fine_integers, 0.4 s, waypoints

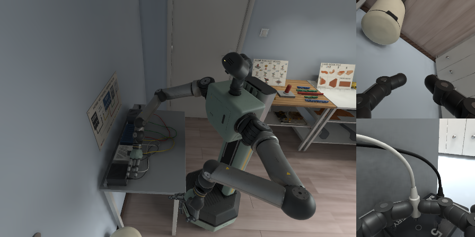R 641 -42 35, 32 64 -70, 26 65 72, 4, tips 0 -12 128, 23 79 144, 0 10 130, -23 78 145. L 474 343 139, 42 11 -90, -26 97 -1, 22, tips 0 20 145, 23 -102 129, 0 -19 146, -23 -102 129. Base. Camera 683 653 1016, -33 -71 -63, -92 38 5
64103,-4189,3511,5506,26642,11102,375,0,-1190,12807,2303,7873,14436,0,955,13020,-2303,7824,14512,47422,34319,13869,-3514,26705,709,2160,0,2042,14470,2303,-10235,12925,0,-1888,14608,-2303,-10220,12923,0,0,0

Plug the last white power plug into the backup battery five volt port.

65597,-4738,3746,5734,26555,11046,0,0,667,11438,2303,7888,14433,0,-2011,10487,-2303,7850,14503,47415,34316,13869,-3470,26561,783,2203,0,2024,14474,2303,-10223,12943,0,-1830,14609,-2303,-10190,12966,-2,9,5
